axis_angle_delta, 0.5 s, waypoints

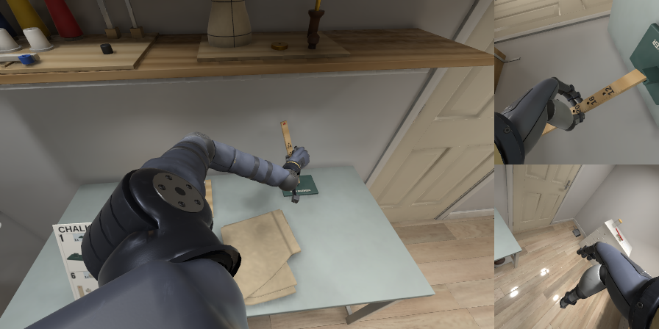R 493 -362 1432, 0 0 -100, 100 0 0, 96, tips 15 -12 123, 21 106 124, 4 106 125, -13 107 122, -28 104 102. L 605 515 965, 28 86 -42, -96 22 -19, 18, tips 14 -30 124, 24 -63 126, 6 -63 125, -10 -44 56, -22 -42 51. Base. Head 57 45. Camera 94 69 1560, 38 60 -70, 84 -54 0

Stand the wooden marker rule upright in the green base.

right position: 0.0 -0.1 0.0
left position: 4.3 1.2 -1.5; rotation: 0.71 0.07 -0.70 17.1; gripper: 0.4; thumb: 0.5 -3.2 -1.4; index: -0.4 1.7 -0.7; middle: -0.1 1.6 -0.8; ring: 0.0 0.1 0.0; little: 0.1 0.0 0.0
base: 0.0 0.0 0.0
head: -0.1 0.0
